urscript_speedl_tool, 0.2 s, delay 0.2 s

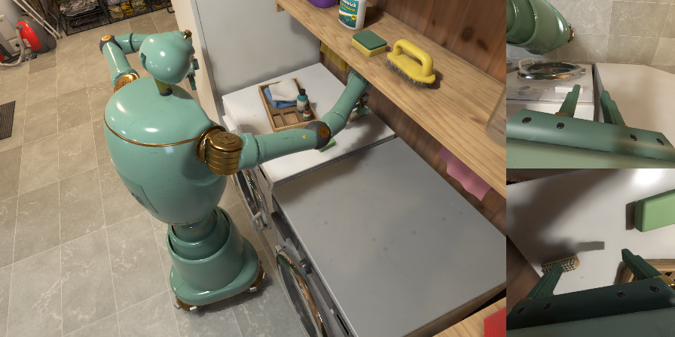R 288 920 1009, -10 98 18, -89 -1 -45, 110. L -360 856 1230, -1 100 0, -21 0 98, 39. Base. Camera 1831, -8 77 64, 99 10 0

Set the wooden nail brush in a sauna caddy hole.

speedl(in_tool([-0.011, -0.021, 0.003, 0.23, 0.00, 1.11]), a=5) # right
rq_move(41) # right
speedl(in_tool([0.000, 0.000, 0.000, 0.00, 0.00, 0.00]), a=5) # left
rq_move(165) # left
set_base([0.000, 0.000, 0.00])
